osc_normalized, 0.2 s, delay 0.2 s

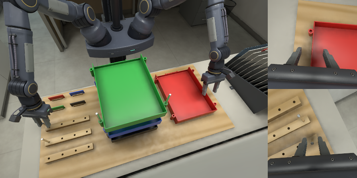R 548 -488 81, 32 -12 -94, -36 -93 0, 30. L 600 392 81, 42 0 -91, 0 -100 0, 60. Base. Camera 861 -148 749, -50 17 -85, 28 96 3

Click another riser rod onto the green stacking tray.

[0.000, 0.000, 0.000, 0.000, 0.000, 0.000, 0.99, 0.000, 0.000, 0.000, 0.000, 0.000, 0.000, -0.09, 0.000, 0.000, 0.000]
